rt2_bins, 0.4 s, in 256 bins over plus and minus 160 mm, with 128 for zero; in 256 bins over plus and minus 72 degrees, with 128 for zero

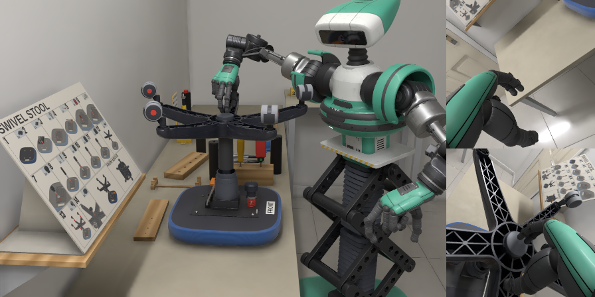R 445 -166 408, 4 0 -100, 77 64 4, 72, tips 15 4 125, 24 91 126, 6 91 125, -10 41 66, -22 39 59. L 439 542 259, 1 0 -100, -82 57 0, 72, tips 15 -3 124, 24 -90 125, 7 -90 125, -10 -40 66, -21 -39 59. Base. Camera 1200 1164 777, -46 -83 -32, -87 49 -2

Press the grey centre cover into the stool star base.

0 123 125 176 130 127 130 63 128 128 128 128 128 128 128 127 128 128 128 128 128 128 128 128 128 128 128 128 128 63 128 128 128 128 128 128 128 128 128 128 128 128 128 128 128 128 128 128
